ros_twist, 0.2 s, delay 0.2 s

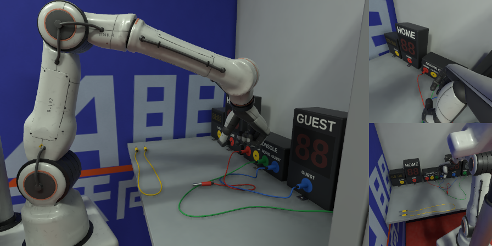R 587 -123 107, -7 43 -90, 99 -7 -12, 13, tips 24 42 154, 24 92 157, 9 62 105, -14 57 94, -30 55 85. Base. Camera -2 -652 363, 58 79 -22, 80 -59 0

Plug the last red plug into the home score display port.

twist: {linear: {x: -0.122, y: -0.072, z: -0.070}, angular: {x: 0.06, y: -0.14, z: 1.13}}
gripper: {position: 0.013}
thumb: {thumb_x: 0.000, thumb_y: 0.000, thumb_z: 0.000}
index: {index_x: 0.000, index_y: 0.000, index_z: 0.000}
middle: {middle_x: 0.000, middle_y: 0.000, middle_z: 0.000}
ring: {ring_x: 0.000, ring_y: 0.000, ring_z: 0.000}
little: {little_x: 0.000, little_y: 0.000, little_z: 0.000}
cmd_vel: {linear: {x: 0.000, y: 0.000}, angular: {z: 0.00}}
